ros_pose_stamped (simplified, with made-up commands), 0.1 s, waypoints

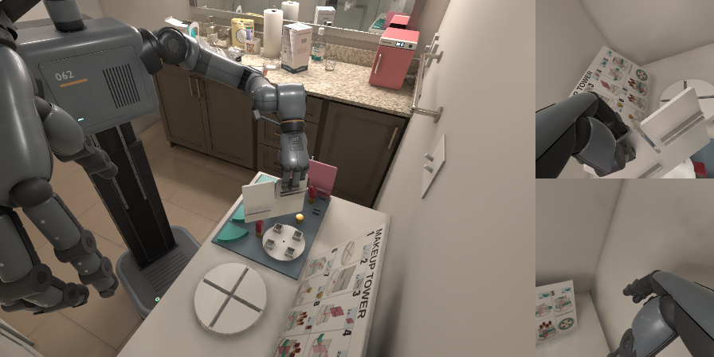R 702 -169 578, -3 23 -97, 86 -49 -14, 96, tips 17 -13 122, 29 106 123, 6 107 125, -18 107 121. L 564 248 258, -1 -5 -100, -85 53 -2, 0, tips 17 -37 123, 24 -52 125, 6 -52 124, -14 -42 56. Camera 910 -172 769, -52 52 -68, 69 72 3
right_pose: {position: {x: 0.7017, y: -0.1687, z: 0.5782}, orientation: {x: -0.862, y: -0.493, z: -0.047, w: 0.108}}
right_gripper: {position: 0.0960}
right_thumb: {thumb_x: 0.0168, thumb_y: -0.0127, thumb_z: 0.1219}
right_index: {index_x: 0.0291, index_y: 0.1060, index_z: 0.1235}
right_middle: {middle_x: 0.0056, middle_y: 0.1070, middle_z: 0.1246}
right_ring: {ring_x: -0.0180, ring_y: 0.1068, ring_z: 0.1211}
left_pose: {position: {x: 0.5641, y: 0.2481, z: 0.2581}, orientation: {x: 0.484, y: -0.875, z: 0.017, w: 0.016}}
left_gripper: {position: 0.0000}
left_thumb: {thumb_x: 0.0166, thumb_y: -0.0372, thumb_z: 0.1226}
left_index: {index_x: 0.0240, index_y: -0.0525, index_z: 0.1247}
left_middle: {middle_x: 0.0056, middle_y: -0.0516, middle_z: 0.1242}
left_ring: {ring_x: -0.0135, ring_y: -0.0423, ring_z: 0.0564}

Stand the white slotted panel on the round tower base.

right_pose: {position: {x: 0.7015, y: -0.1686, z: 0.5785}, orientation: {x: -0.861, y: -0.494, z: -0.047, w: 0.108}}
left_pose: {position: {x: 0.5710, y: 0.2099, z: 0.2532}, orientation: {x: 0.546, y: -0.837, z: 0.028, w: 0.014}}
left_thumb: {thumb_x: 0.0224, thumb_y: -0.0712, thumb_z: 0.1050}
left_index: {index_x: 0.0219, index_y: -0.0331, index_z: 0.1154}
left_middle: {middle_x: 0.0056, middle_y: -0.0340, middle_z: 0.1133}
left_ring: {ring_x: -0.0132, ring_y: -0.0413, ring_z: 0.0571}
